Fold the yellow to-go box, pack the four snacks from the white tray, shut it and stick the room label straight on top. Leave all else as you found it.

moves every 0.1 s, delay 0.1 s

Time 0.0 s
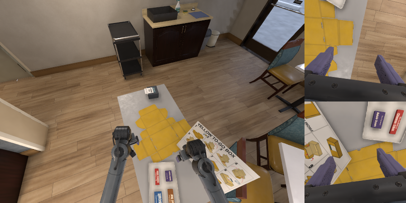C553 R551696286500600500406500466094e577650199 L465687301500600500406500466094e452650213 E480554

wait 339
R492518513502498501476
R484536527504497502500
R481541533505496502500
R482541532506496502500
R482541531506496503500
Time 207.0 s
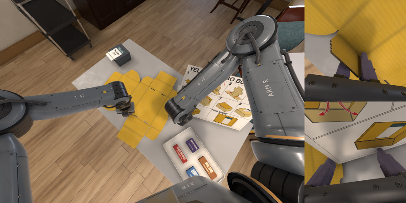C568 R542672302517591537590502456094e565557315 L463675300495600500599505509022e418559266 E480569

hold
hold
hold
hold
hold
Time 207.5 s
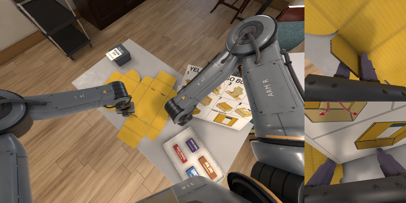C568 R542672302517591538590502456094e565557315 L463675300495600500599505509022e418559266 E480569

hold
hold
L481502498
hold
hold
hold
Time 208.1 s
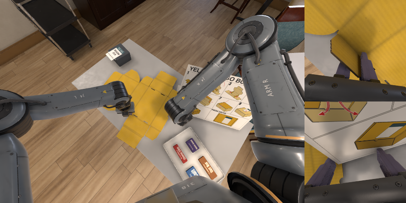C568 R542672302517591538590502456094e565557315 L462675300495600500599505509022e418559266 E480569

L480502497
hold
hold
L481502497499499507500
hold
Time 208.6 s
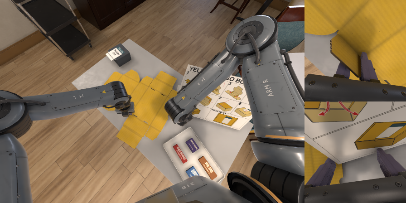C568 R542672302517591538590502456094e565557315 L462675300495600500599505509022e418559266 E480569

hold
L480502498
hold
hold
hold
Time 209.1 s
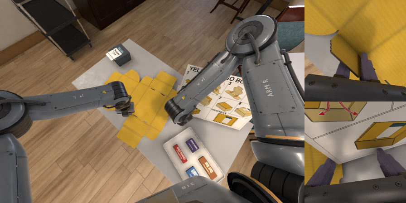C568 R542672302516591538590502456094e565557315 L462675300495600500599504509022e418559266 E480569

hold
hold
hold
hold
hold
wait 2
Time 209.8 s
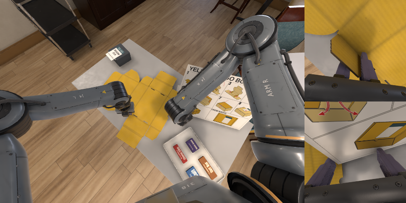C568 R542672302516591538590502456094e565557315 L462675300495600500599505509022e418559266 E480569

L480502497
hold
hold
hold
hold
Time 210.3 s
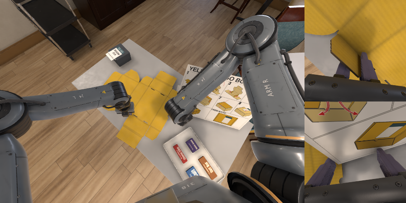C568 R542672302516591538590502457094e565557315 L462675300496600500599504509023e418559265 E480569

hold
hold
hold
hold
hold
hold
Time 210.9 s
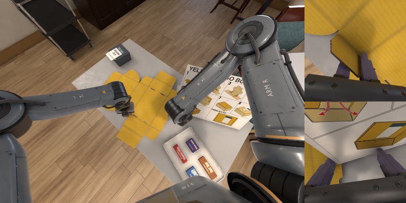C568 R542672302516591538590502457094e565557315 L462675300495600500599504509023e418559265 E480569

hold
hold
L480502497
hold
hold
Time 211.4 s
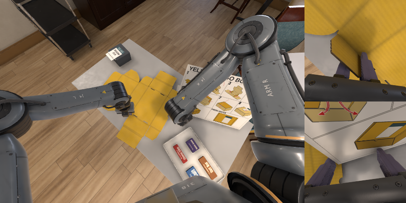C568 R542672302516591538590502457094e565557315 L462675299495600500599505509023e418559266 E480569

hold
hold
hold
L480502498
hold
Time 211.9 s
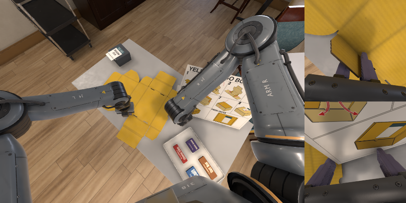C568 R542672302516591538590502457094e565557315 L462675299496600500599504509023e417559265 E480569

hold
hold
hold
hold
hold
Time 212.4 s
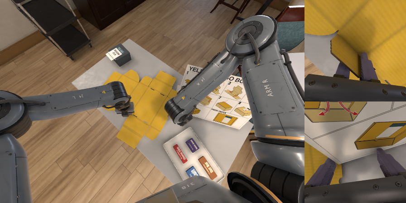C568 R542672302516591538590502457094e565557315 L462675299495600500599504509023e417559265 E480569

hold
hold
R515504500
hold
hold
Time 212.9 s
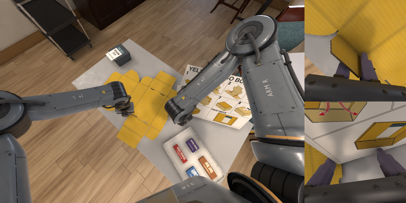C568 R542672302516591538590502457094e565557315 L462675299496600500599504509023e417559265 E480569

hold
L481502498
hold
R515504501500503498500
hold
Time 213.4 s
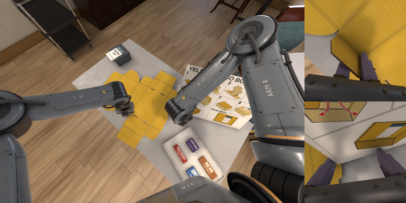C568 R542672302516591538590502457094e565557315 L462675300495600500599504509023e418559266 E480569

hold
hold
hold
L481502497
R514504500
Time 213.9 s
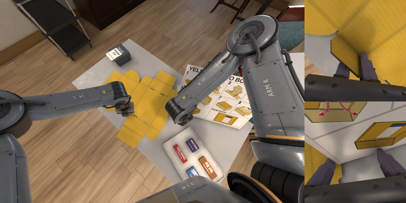C568 R542672302516591538590502457094e566557315 L462675300496600500599504509023e418559266 E480569

hold
hold
hold
hold
hold
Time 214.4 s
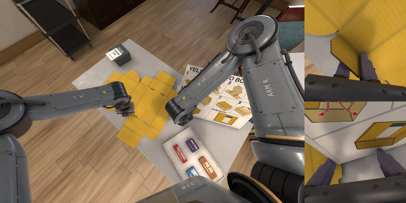C568 R542672302516591538591502458094e565557315 L462675299495600500599505509023e418559266 E480569

hold
R514504500500503497500
hold
R515503501
hold
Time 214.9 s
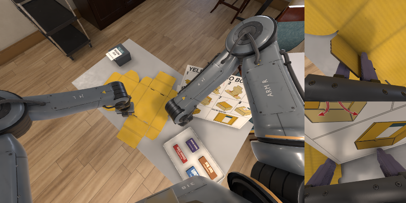C568 R542672302516591538591502458094e565557315 L462675299495600500599505509023e418559266 E480569

L482502498
hold
hold
hold
hold
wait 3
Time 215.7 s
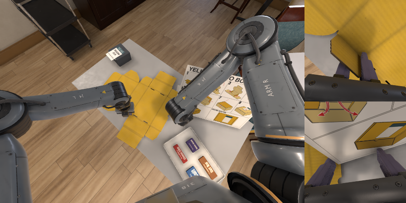C568 R542672302516591538591502458094e566557315 L462675299495600500599505509023e418559266 E480569

hold
hold
hold
L483502498
hold
R515504501500502497500
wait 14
L483502498499499506504
hold
hold
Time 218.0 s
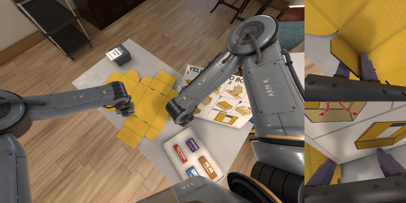C568 R542672302516591538591502458094e566557315 L462675299495600500599505510023e418559266 E480569

L484502498
hold
L484502498499500506490
L484502498499500506492
L485502498499499506500
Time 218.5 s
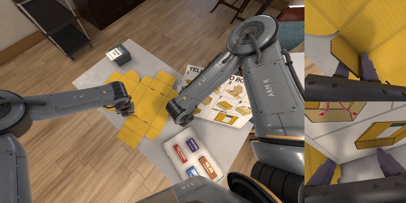C568 R543672302516591538591502458094e566557315 L462675299495600500599505509024e418559266 E480569

hold
L484502498
hold
hold
hold
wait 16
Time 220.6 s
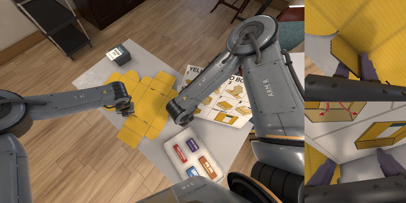C568 R543672302516591538591502458094e566557315 L462675299494600500599506510024e418559266 E480569

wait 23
R512504501
L486502499
hold
hold
R511503501 L487502499
hold
hold
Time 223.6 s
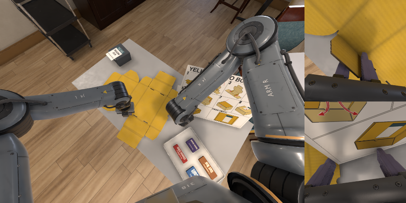C568 R543672302516591539591502458094e566557315 L462675299494600500599506510024e418560266 E480569

R510504501 L488501499
hold
hold
R509503501
L489502499
hold
L489501499499500504504
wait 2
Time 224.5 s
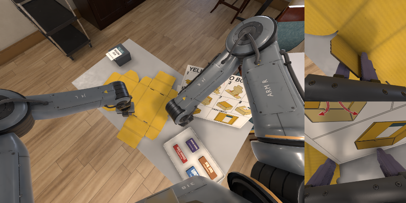C568 R543672302516591539591502458094e565557315 L462675299493600499599507510023e419560266 E480569

hold
hold
hold
hold
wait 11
R501501500500501500500
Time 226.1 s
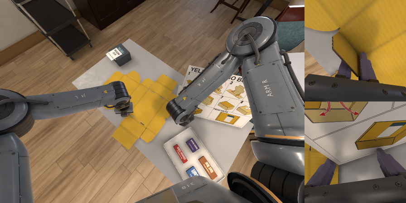C568 R545673302519591538590500457094e566558315 L459675299490599499599510510019e419559266 E480569

R500501500 L500500500500500500507
hold
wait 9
L500500499
hold
L500500500
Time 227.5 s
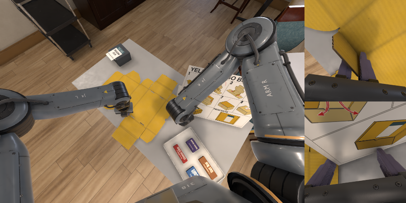C568 R545673302519591538590500456094e566558315 L459675299490599499599510510018e419559266 E480569

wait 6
R500500501
hold
hold
L500500500500500500522
hold
hold
hold
hold
hold
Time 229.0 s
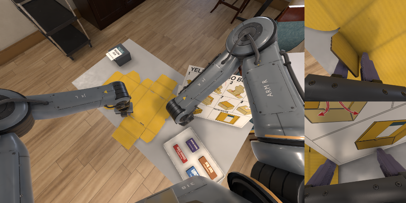C568 R545673302519591538590500456094e566558315 L459675299490599499599510511040e419559266 E480569

L500498501501494500500
L500496501502481498500
L500494501502472497500
R500500500 L498493501501470497500
L499493502502470496500
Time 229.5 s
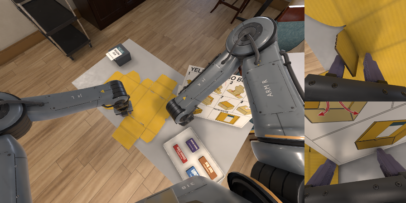C568 R545673302519591538590500456094e566558315 L459673299493600499591507540040e414561264 E480569

L499494502502470496500
L497491503502473497500
L494484507501478498500
L493485507501485498460
L496493504
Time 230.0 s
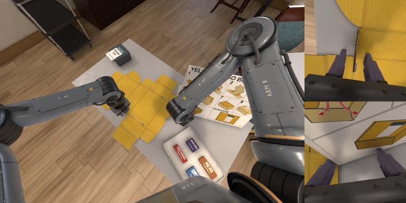C568 R545673302518591538590500456094e566558315 L457667302500600500562500579040e407562260 E480569

L500499500500499500500
hold
hold
hold
hold
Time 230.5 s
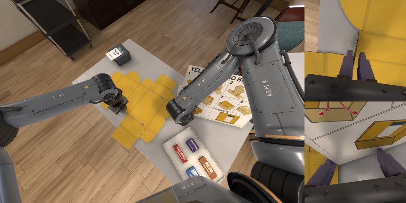C568 R545673302518591538590500456094e566558315 L456666302500600500559500581003e407562260 E480569

hold
L499501501
L497500502
L494500504
L491500506e501495500
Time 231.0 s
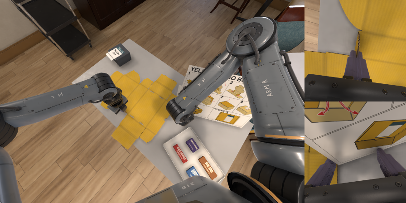C568 R545673302518591538590500456094e566558315 L455666303500600500560500580002e406562260 E480569

L489500507e499496499
L488500508
L487500508
L487500509
L489500508
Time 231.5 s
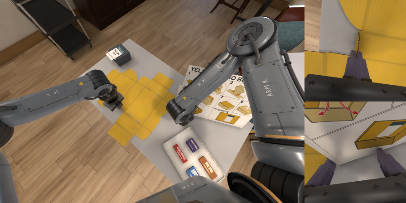C568 R545673302518591538590500456094e566558315 L449666307500600500560500580002e406561259 E480569

L492500506
L495500503
hold
hold
hold
R498498500 L491500494500501500500
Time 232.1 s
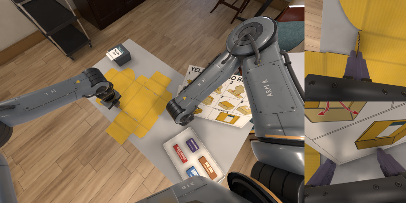C568 R545673302518591538590500456094e566558315 L446666309500600500559500580002e405561259 E480569

R495493498 L482500488500502500500
R486478492 L479500486500503500500
R479465488498500501466 L481500487500503500500
R470468491490497507500 L483500489500504500500
R460478495482494514500e559487496 L484501491499505500500
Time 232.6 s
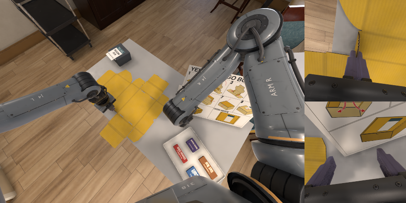C568 R538662299516592535590500457094e567548313 L437666303500600501563499577002e397559252 E480569

R455484499477493518500e568505494 L486501493499506500500
R455487501478493518500 L486500494500508500500e495493494
R470492501486495512500 L486500497500509500500e497493496
R489497501495498505500 L487500500500510500500e496497496
R498500501 L489500502500511500500
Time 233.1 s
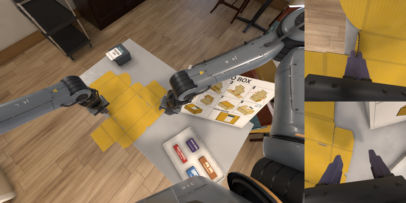C568 R519655298490599504593511465060e588549311 L429666300500600501574499567002e393557248 E480569

L491501504500512500500
L493500505500513501500
L495500507500514501500
L498500511500515500500
L500500514500517500500
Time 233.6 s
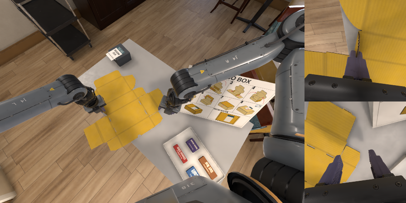C568 R518656298489599504593512465060e588550311 L425666303500600500588500547002e394556250 E480569

L506500520500520500500
L510500523500521500500e517506515
L508500515500514500500e510507509
hold
L500501500
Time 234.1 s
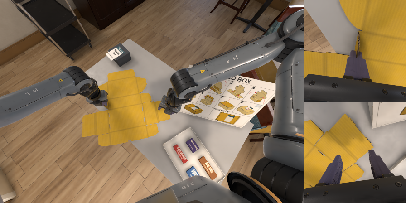C568 R519655298489599504593512465060e588550311 L428665312500600500598500518002e400557255 E480569

hold
L501500502500501500500
L506500509500508500500
L512501517500516500500
L515500519500517500500
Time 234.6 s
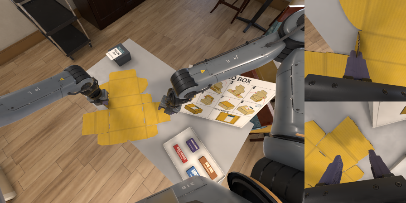C568 R518655298489599504593512465060e589550311 L430666315500600500600500509002e405557258 E480569

L514500518500514500500
L510500518500511500500
L508500519500509500500e516511510
L508501520500508500500
L508501520500507500500
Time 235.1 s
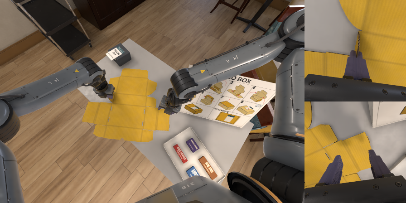C568 R518655298489599504593512465060e589550311 L436665326500600500599500484002e415560264 E480569

L509501519500507500500
L510501518501507500500
L511501518501508500500
L511501518500507500500e525512509
L512501518500506500500e527514508
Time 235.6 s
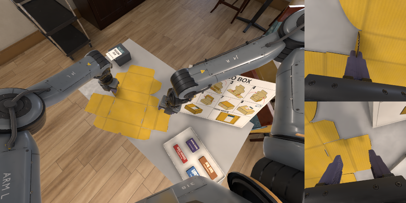C568 R518655298489599504593512465060e589550311 L441666336500600500596500471002e428564270 E480569

L512501516500506500500e527514508
R500500500 L508501509e517510504
L503501503500501500540
L499501500500500500540
L499501499500500500540
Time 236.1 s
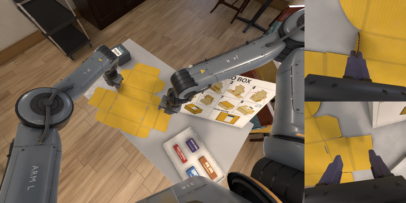C568 R518655298489599504593512465060e589550311 L445665341500600500593500465002e436568271 E480569

L499501499500500500540
L499501499500500500540
L500500500500500500536
hold
hold
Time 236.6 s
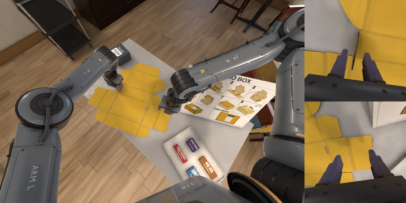C568 R518655298489599504593512465060e589550311 L445666341500600500593500464042e435568271 E480569

hold
hold
R499502503 L500502496500500500530
R490510520 L499508480e471501493
R481519537 L498513466
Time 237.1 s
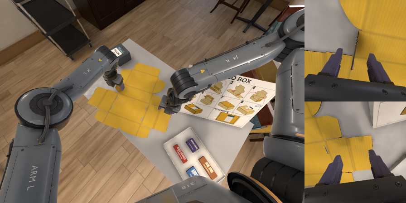C568 R517657302489599504593512465060e587551312 L445667337500600500593500464078e430568270 E480569

R476523544 L497517472
R479521543 L500520486
R489513528 L502518495
L501512499
L500508500
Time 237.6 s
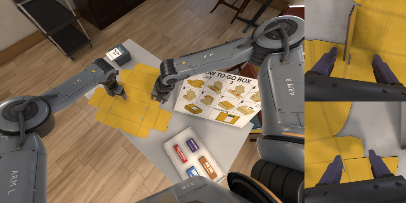C568 R509666319489599504593512465060e579557314 L445676329500600500593500464080e422572267 E480569

L500508499
L500509499
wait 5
R501499499
hold
hold
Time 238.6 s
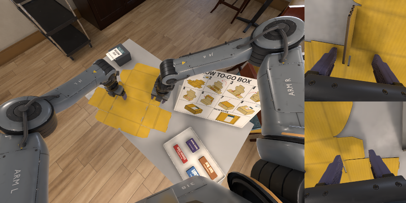C568 R509665318489599504593512465060e579557314 L445676330500600500593500464080e423572268 E480569

hold
R500516502
R500530505
R499526503
R498514502e492505501
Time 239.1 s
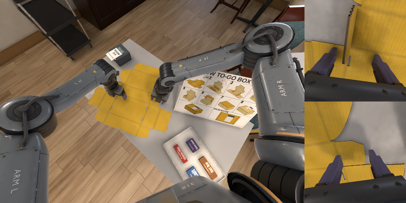C568 R508674320489599504593512465060e577563315 L445676330500600500593500464080e423572268 E480569

R496506501e492500501
R495501501e495501500
R494501502
R495500501
R495499501
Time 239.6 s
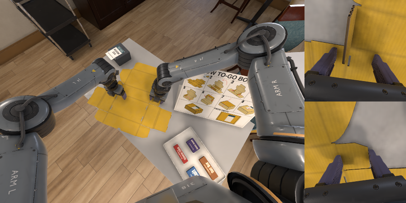C568 R506674321490599504593511465061e573562315 L445675330500600500593500464080e422571267 E480569

R496497501
R496491501
R494484501
R491480503501500503500
R487478504501500504500
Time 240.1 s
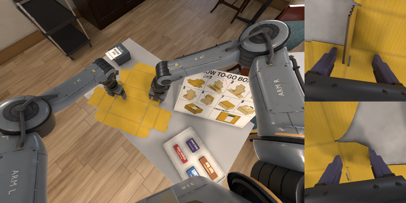C568 R505669321489599504593512465062e574559315 L445675330500600500593500465080e422571267 E480569

R483478505501500504500
R478480506502500505500 L501509498500500500500
R473486508503500507500
R470493509503500509500e494499501
R468502510503500509507
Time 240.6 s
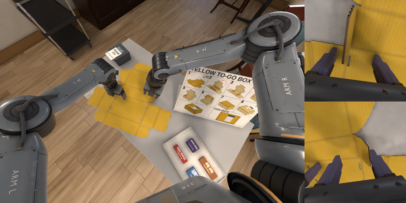C568 R495659325483598507592519465061e572555314 L444676330500600500594500465080e422572267 E480569

R468511510503500510500
R474523508503500508500
R481530505502500506500
R486529503501500504500
R489519504
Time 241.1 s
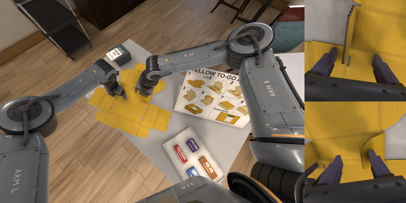C568 R481668330472595510589530466060e564564315 L445676330500600500594500465080e423572268 E480569

R495514502
R498508500
R499505499
R500505499
hold
